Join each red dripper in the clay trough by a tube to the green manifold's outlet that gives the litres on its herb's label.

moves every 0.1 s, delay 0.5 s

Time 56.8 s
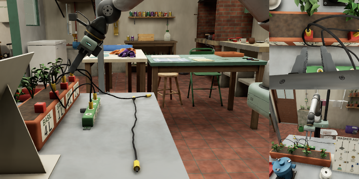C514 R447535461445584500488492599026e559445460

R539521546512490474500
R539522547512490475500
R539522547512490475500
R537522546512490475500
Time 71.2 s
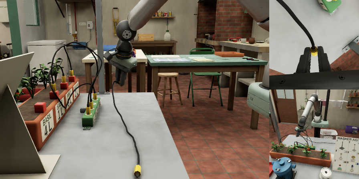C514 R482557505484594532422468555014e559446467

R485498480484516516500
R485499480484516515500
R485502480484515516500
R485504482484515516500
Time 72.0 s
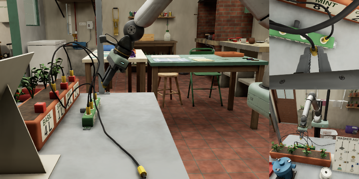C514 R468554487447585502474481595014e565442476

R494508498
hold
R500500500
hold
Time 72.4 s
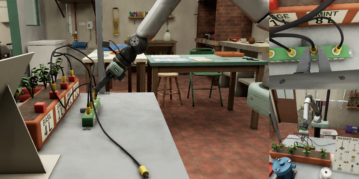C514 R461559481431572498496499600014e563447487

hold
hold
hold
hold
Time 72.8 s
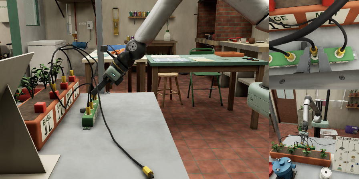C514 R459561481430571498497500600014e560451488

R500504500499500501500
R500507500
R500507500
R500506500
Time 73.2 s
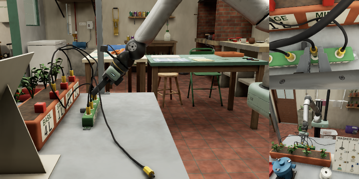C514 R459561481430571498497500600014e560451488

R500506501
R500507501
R501507500
R501511500500500498500
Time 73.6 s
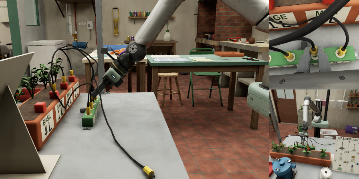C514 R459563481429571498497501600014e559453490

R502517500500500497500
R502520500500500497500
R503524500500500496500
R503525500500500495500
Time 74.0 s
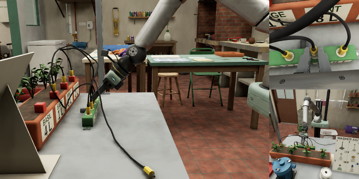C514 R459565481429570498497501600014e558455491

R504525500500500494500
hold
R503517500499500494500
R502509500499500496500
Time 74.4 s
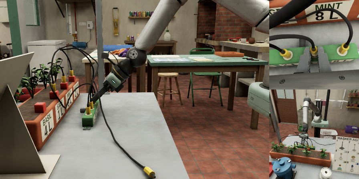C514 R459568481429570498497500600014e557456491

R501503500499500497500
R500498500499500498500
R500496500
R500496500500500500500
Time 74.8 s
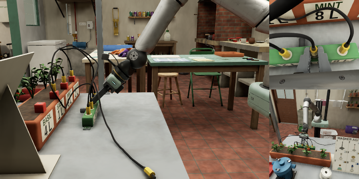C514 R459568481428569498497499600014e556457491

hold
hold
R500497500500500501513
R500498500
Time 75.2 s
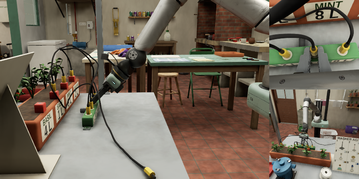C514 R459568481429571498497500600014e557457491

hold
R502502500
R507496500
R514487500500500499500
R521480498498502496500
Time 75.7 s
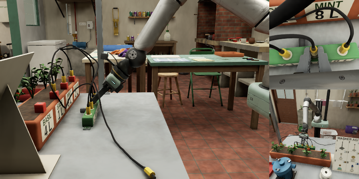C514 R459568481430571498497500600016e557456490

R524479494496504493500
R523483487494506490500
R521488480493507487500
R519495469493508485500
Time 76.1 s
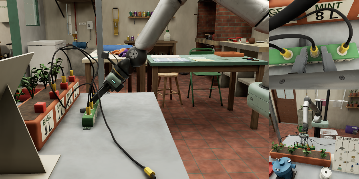C514 R460567481429570498497500600027e558455491

R516500460491509483500
R515504453490510481500
R517505449489512479500
R517506446489512479500
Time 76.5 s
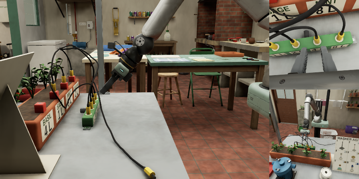C514 R470558478436577498503506600027e565444484

R516506447489512479500
R516507448489512478500
R517506447488511478500
R516506448488512478500
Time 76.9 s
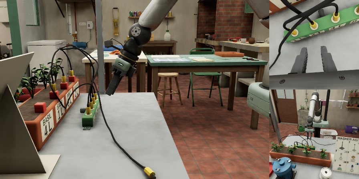C514 R477558462457590493520517597027e565439462

R516506448488512478500
R516507447488512479500
R516506447488512479500
R515506449488511479500
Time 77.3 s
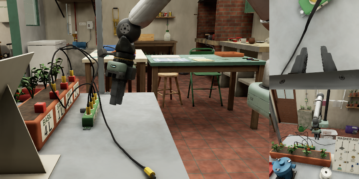C514 R485560438485597483544522587027e562444447

R514506451488511479500e485526491
R513505455489510481500e487524492
R511504461491509485500
R508504470494506490500
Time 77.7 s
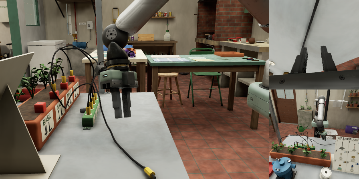C514 R492563414513593465566518573027e555452441

R507503478496503494500
R504502488498502497500
R501501496
hold
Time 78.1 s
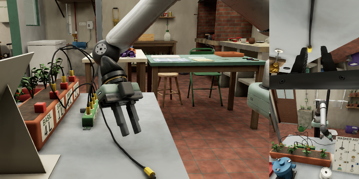C514 R498565392533578447581506559027e549463438

hold
R504503494500501500500
R509508487500502500500
R511512482500503500500
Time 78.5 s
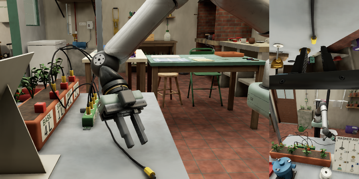C514 R501566382537571440585500553027e547467436

R510515483500503500500
R508517486500503500500
R506517490
R503515495
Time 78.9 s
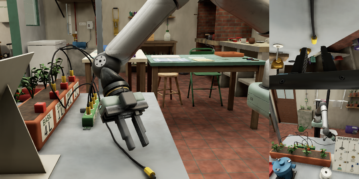C514 R502567380536570439586500552027e547467435

R501511498
R500505499
hold
R500501500501500500474
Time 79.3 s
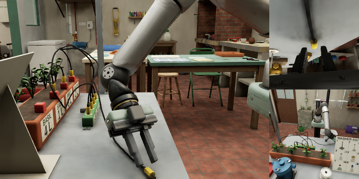C514 R506574373534570438588500548027e547469432

hold
hold
hold
hold
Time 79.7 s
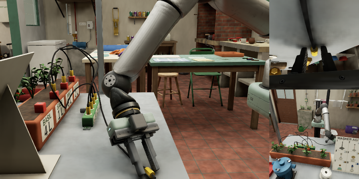C514 R507578372534570437588500548027e546472431

hold
R497491502500500501500
R494479505501499502500
R488469509504496508500
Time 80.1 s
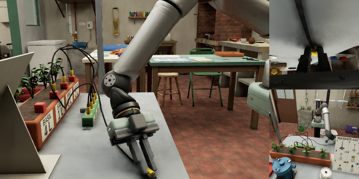C514 R507578372534571438588500548013e546471431

R481466513508492514500
R473469518511489518500
R465473523512488520500
R462477526512487522500
R462479527513487523500
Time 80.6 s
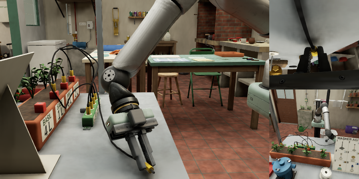C514 R506574373533572439588501548013e547469432

R462480527513488522500
R462480527513488522500
R463481527513487523500
R463482526513487523500
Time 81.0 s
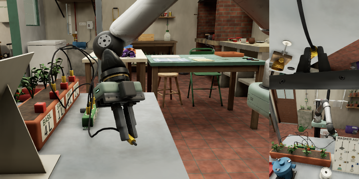C514 R494560381521587454577514562013e554459430

R463485527513488523500
R463487527513488523500
R464491527513487522500
R463495527513487522500
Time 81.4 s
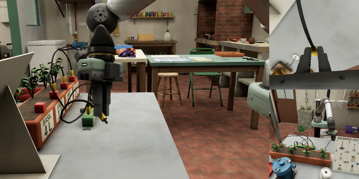C514 R477551394496597474556524579013e558454428

R463499528513488523500
R465502526512488522500
R466504518511489519500
R468504510509491516500
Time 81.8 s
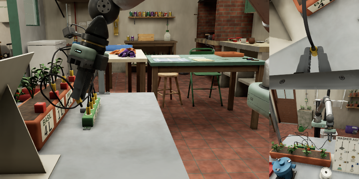C514 R461544405466593490531522593013e561451427

R473503505505495510500
R480502502
R489501500500500501500
hold
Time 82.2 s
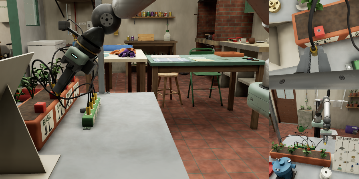C514 R444542417438578497506509599013e559452429

hold
hold
R500504499
R500507498
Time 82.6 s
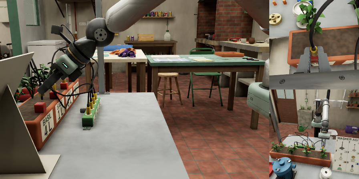C514 R432543420427568498497500600013e554459429

R500508499501500500500
R500507500
R501509500500500499500
R501512500
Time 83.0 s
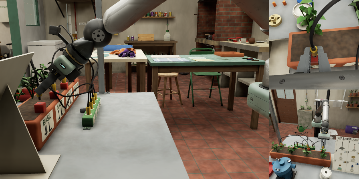C514 R432544420426568498497500600013e554460429

R502519500500500497500
R503524500500500496500
R503529500500500495500
R504533500
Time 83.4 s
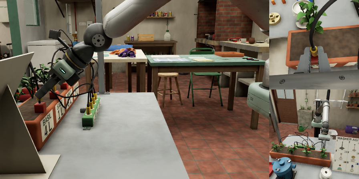C514 R431546420426567498497500600013e553462428

R504531500501500493500
hold
R503523500501500494500
R502514500501500495500
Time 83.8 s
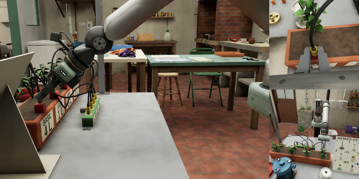C514 R432548420425567498497500600013e552462428

R501506500501500497500
R500500499501500498500
R500498499
R500498499500500499500
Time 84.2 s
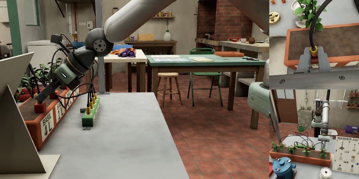C514 R432549420425566498497500600013e552463428

hold
hold
R500499500500500500513
hold
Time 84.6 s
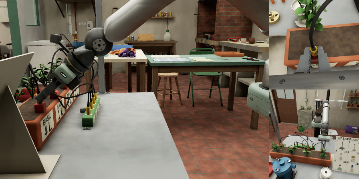C514 R432549420426567498497500600013e552463428

R500500500
R502501500500500500534
R507494500
R513483500
R521473501
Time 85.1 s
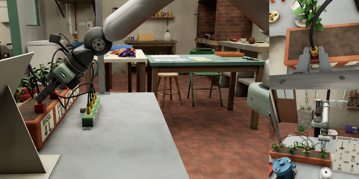C514 R431549420426568498497500600026e552463428

R527467501
R534463502
R538463501
R537467501
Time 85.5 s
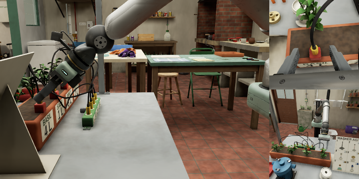C514 R433546420426567498497500600060e553461428

R533474501
R525481501500500499500
R518486501
R509493501
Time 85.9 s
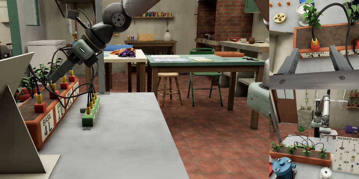C514 R447531420426567498497500600060e565447428

hold
hold
hold
hold
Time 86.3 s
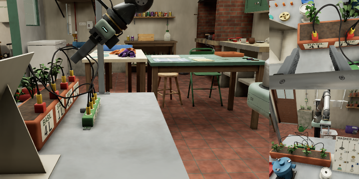C514 R460520421426568498497500600060e579435429

hold
hold
hold
hold
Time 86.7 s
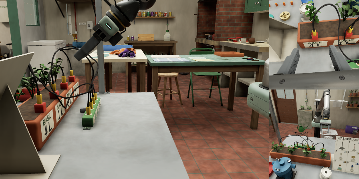C514 R461519421426568498497500600060e582433429

hold
hold
hold
hold
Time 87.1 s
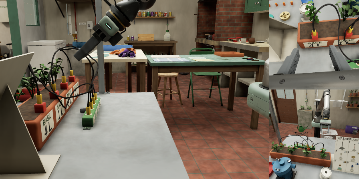C514 R461519421426568498497500600060e582433429

hold
hold
hold
hold
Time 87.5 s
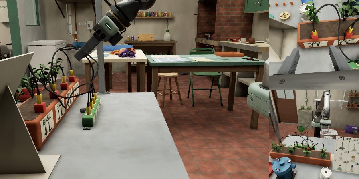C514 R461519421426568498497500600060e582433429

done
